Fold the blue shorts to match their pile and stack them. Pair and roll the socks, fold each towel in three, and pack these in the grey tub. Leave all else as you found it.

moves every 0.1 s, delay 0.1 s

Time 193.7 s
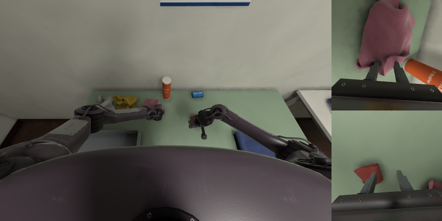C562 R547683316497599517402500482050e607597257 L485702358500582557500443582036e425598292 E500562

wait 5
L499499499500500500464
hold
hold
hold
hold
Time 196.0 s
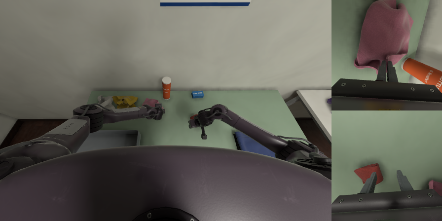C562 R547683316497599517402500482050e607597257 L485697358500582557500443582003e423596293 E500562

L501475496
L501475496
L501476495
L501476493
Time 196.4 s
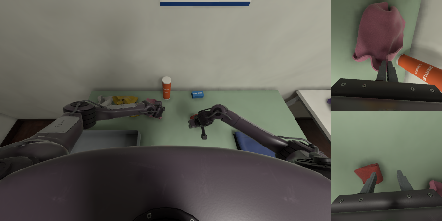C562 R547683316497599517402500482050e607597257 L486686356500582557500443582003e417592293 E500562

L502476492
L502477491
L501482492
L501488494
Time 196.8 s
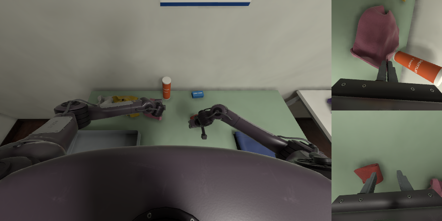C562 R547683316497599517402500482050e607597257 L487677353500582557500443582003e413591292 E500562

L500494497
hold
hold
hold
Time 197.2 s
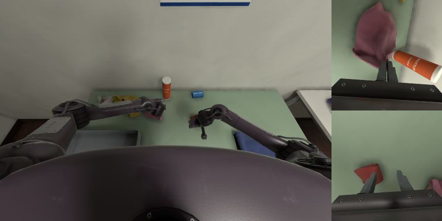C562 R547683316497599517402500483050e607597257 L487676353500582557500443582003e413591292 E500562

hold
hold
hold
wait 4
L499489498502500500500
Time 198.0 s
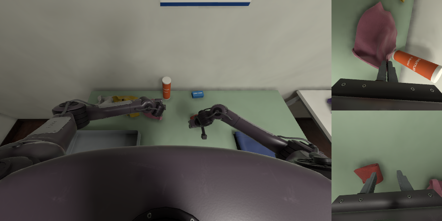C562 R547683316497599517402500482050e607597257 L487676353500582557500443582003e413591292 E500562

L499478498504500500500
L498468497506500500500e490490502
L498462495508500500500e488488502
L497459494509499500500e487489500
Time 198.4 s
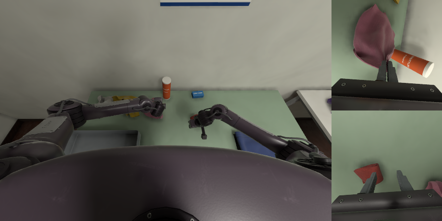C562 R547683316497599517402500482050e607597257 L487665352500578563500437578003e408587292 E500562

L496459493509499500500e488489500
L496459492509500500500
L495460491509500500500
L493460489510500500500
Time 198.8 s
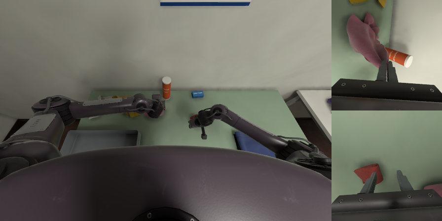C562 R547683316497599517402500482050e607597257 L486647349500569573500427569003e402582292 E500562

L492461486511500500500
L493461484511500500500
L495461483511500500500
L497462483510499500500
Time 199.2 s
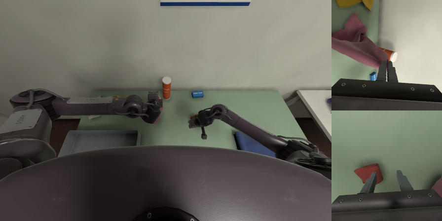C562 R547683316498599517402501482050e607597257 L483630343501557582500418557003e397571294 E500562

L499463482510499501500
L500463481510500500500
L500464481510500500500
L499472483508499500500
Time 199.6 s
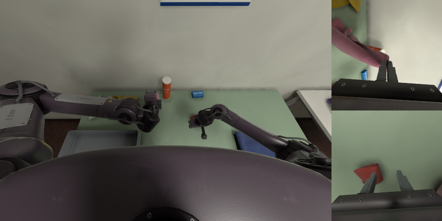C562 R547683316497599517402500482050e607597257 L482614335500544590500410544003e397566296 E500562

L500481488506500500500
L500490494
hold
hold
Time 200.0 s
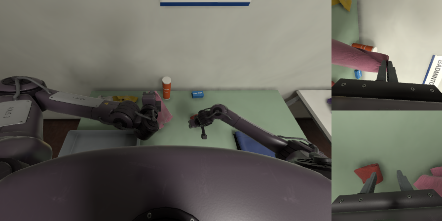C562 R547683316497599517402500483050e607597257 L482607331500538593500407538003e397565296 E500562

L500499499
hold
hold
hold
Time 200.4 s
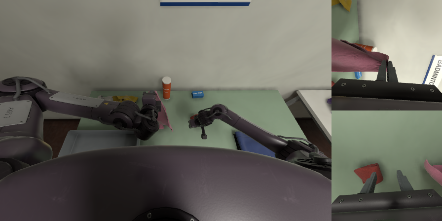C562 R547683316497599517402500482050e607597257 L482607331500538593500407538003e397566296 E500562

hold
hold
hold
hold
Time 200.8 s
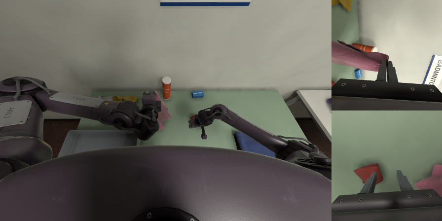C562 R547683316497599517402500482050e607597257 L482607331500538593500407538003e397566296 E500562

hold
hold
hold
hold
